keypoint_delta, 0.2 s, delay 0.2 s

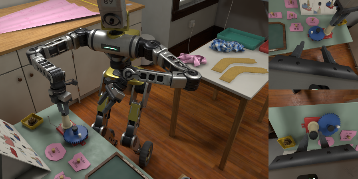R -353 795 910, 0 100 0, 82 0 -57, 36. L -153 752 890, -62 73 -28, -42 0 91, 60. Base. Camera 931, 0 59 81, 100 0 0

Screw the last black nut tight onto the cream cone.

R500500500534500483467500515 L500500500 B500500500
